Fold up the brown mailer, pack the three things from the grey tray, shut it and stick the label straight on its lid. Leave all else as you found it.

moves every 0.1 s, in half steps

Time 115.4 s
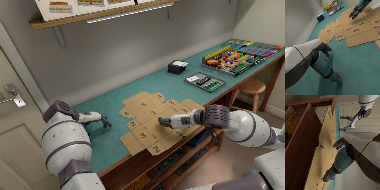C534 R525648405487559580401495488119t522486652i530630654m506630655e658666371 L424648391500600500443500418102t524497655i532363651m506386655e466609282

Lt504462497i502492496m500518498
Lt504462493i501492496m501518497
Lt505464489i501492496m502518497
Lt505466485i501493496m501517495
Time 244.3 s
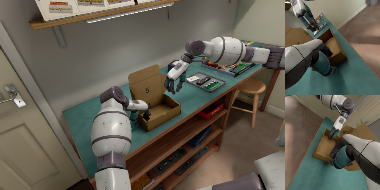C534 R533624443496600509408500462013t521541653i530575655m506574655e667595448 L480646408496599510418503443036t521470653i529412655m506414654e473620284

R587490546496534501500t500490501i500510500m500511500 L508416480502500489500i500496500m500495500
R594492552496536501500t500489500i500510499m500511500 L489418474500496490500
R591494555498536500500t500489500i500511500m500512500 L467426466500492490500
R584500561498538500500t500491500i500509500m500509500 L445444458500492488500
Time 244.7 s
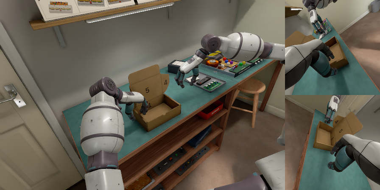C534 R553623455497600508401498487039t521528653i530588655m506588654e688591446 L477629402503599511421509440042t521473653i529410655m506411654e470615281

R580502565498538500500 L431458453498492488500
R577506570496538499500e576476481 L425464452498492488500
R576508574496536499500e568472482 L427464453498492490500
R575510577498536500500 L441472461498494492500
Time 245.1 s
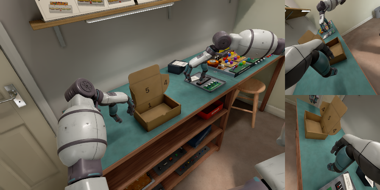C534 R569624470499600505401498515046t521525653i530591655m506592655e705587442 L462621391511599511425515435042t521473653i529410655m506411654e467610273

R574510575498536500500 L456480472499496494500e490478480
R572510575498538500500 L476488484
R573508577498538500500 L491496494500498500500
R574512575498538498500
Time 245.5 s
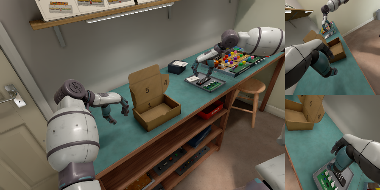C534 R585626486500600503409498541046t521525653i530591655m506592655e716583437 L458619388513599511427517434042t521473653i529410655m506411654e465607270

R575508577498538500500
R575508577498536500500
R574510575498536500500
R574510575498538498500e526480489
